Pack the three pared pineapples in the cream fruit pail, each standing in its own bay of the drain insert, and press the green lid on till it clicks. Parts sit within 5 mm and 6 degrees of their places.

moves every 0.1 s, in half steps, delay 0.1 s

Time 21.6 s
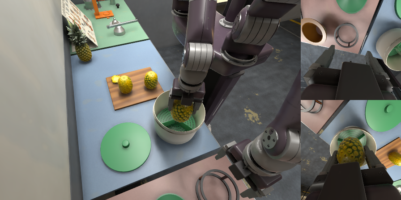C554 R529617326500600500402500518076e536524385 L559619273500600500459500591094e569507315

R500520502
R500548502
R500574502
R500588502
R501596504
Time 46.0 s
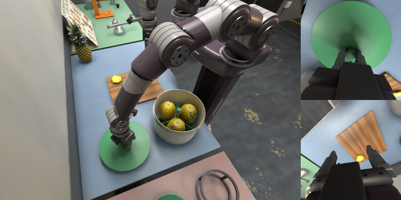C554 R498619421500600500495500400092e516496434 L474665313499600500423500563032e514554333

L502396502502470498500
L502394502502470498500
L509400506500470498500
L522410512500470498500
L545432525502472500500
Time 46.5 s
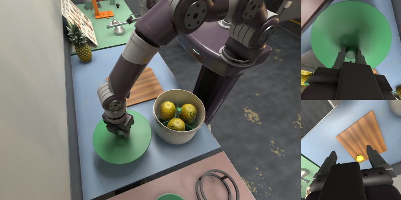C554 R498619421500600500495500400092e516496434 L474639313499600500408500540032e519532336

L565458537502472500500
L582480546500470498500
L589494551500470498500
L591498553502470498500
L591500553502470498500
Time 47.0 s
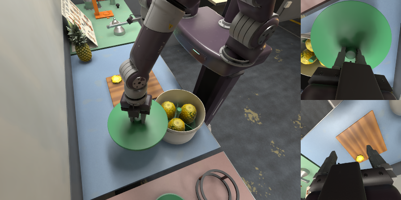C554 R498619421500600500495500400092e516496434 L492629323499600499401499513032e529515341

L589500551500470498500
L582500546500472498500
L565500537502478498500
L543500525502486498500
L522498514
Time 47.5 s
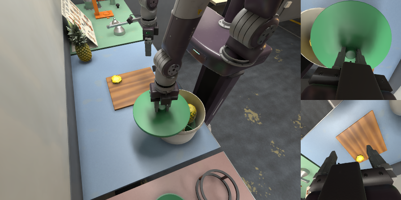C554 R498619421500600500495500400092e516496434 L514629335500600500401500487032e538507347

L509498506500498500500
hold
hold
L521500507
L542500513
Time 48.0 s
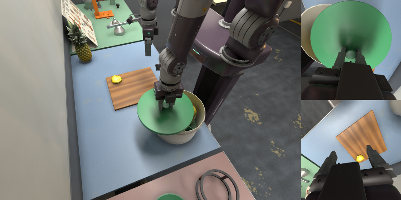C554 R498619421500600500495500400092e516496434 L517629336500600500401500484032e539506347

L560498518
L568500519
L552508515
L531516509500500498500
L515522505
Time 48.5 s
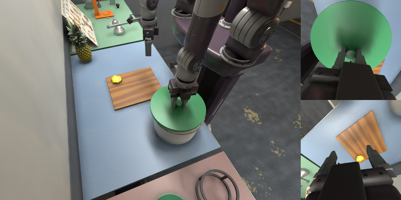C554 R498619421500600500495500400092e516496434 L532630340499600500401499484032e544505347

Re498500500 L506522503e493522495
L500516502e496518497
Re500500500 L500510502e500512500
L502504502e500508498
Le500504498
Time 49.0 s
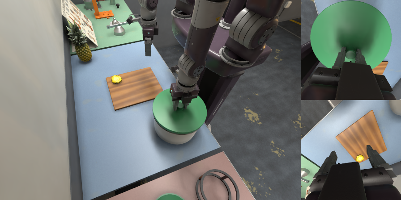C554 R498619421500600500495500400092e515496434 L533635341501600500401501484032e543509346

L502502500
hold
hold
L502506502
Re498500500 L502512502e502512502
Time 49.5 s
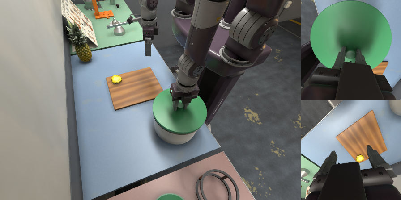C554 R498619421500600500495500400092e515496433 L533635341501600500401501484032e543509346

Re496500499 L500516502e502518502
Re496500499 L500518502e496518497
Re496500499 L502518502e492516497
hold
hold
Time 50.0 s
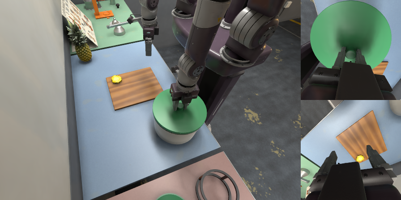C554 R498619421500600500495500400092e515496433 L533635341500600500401500484032e544510347

hold
L502506502
L502496502
L502494502
hold
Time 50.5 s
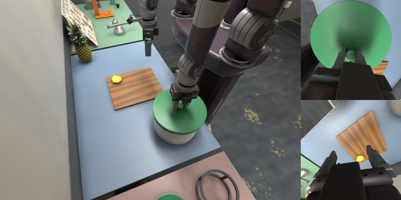C554 R498620421500600500494500400092e515496433 L533635341500600500401500484032e545510347

hold
L502494502500500500530
hold
hold
hold
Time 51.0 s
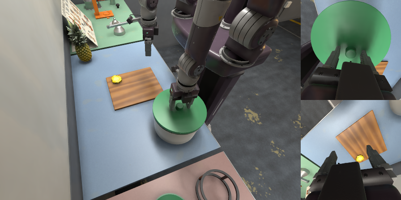C554 R498619421500600500495500400092e515496433 L533635341500600500401500484062e545509347

L502486500500500500532
L502460500
L506432503
L513410508e565436537
Re503500505 L526404516e571428540
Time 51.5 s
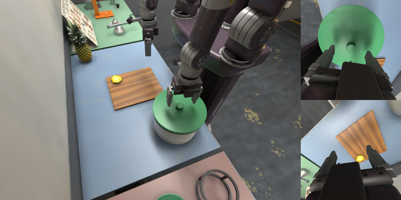C554 R498619421500600500495500400092e514495433 L534621341500600500401500484094e556498353

Re511504506 L541412525e576434545
L546432528
L541454523
L526476514
L511492508
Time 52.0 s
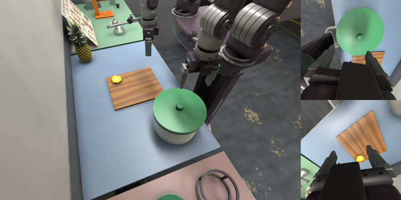C554 R498619421500600500495500400092e515496433 L543605346499600500401499485094e573488363

hold
hold
hold
hold
L502498500
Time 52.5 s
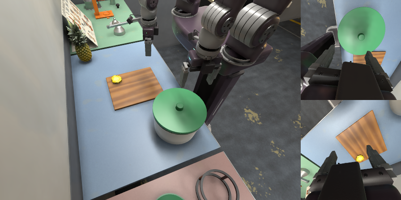C554 R498619421500600500495500400092e515496433 L544605347500600500401500484094e574487364

hold
hold
hold
hold
hold
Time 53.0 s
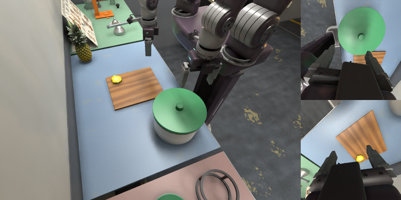C554 R498619421500600500495500400092e515496433 L544605347500600500401500484094e574487364

hold
hold
hold
hold
hold
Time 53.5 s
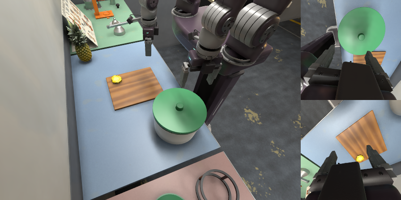C554 R498619421500600500495500400092e515496433 L544605347500600500401500484094e574487364

done
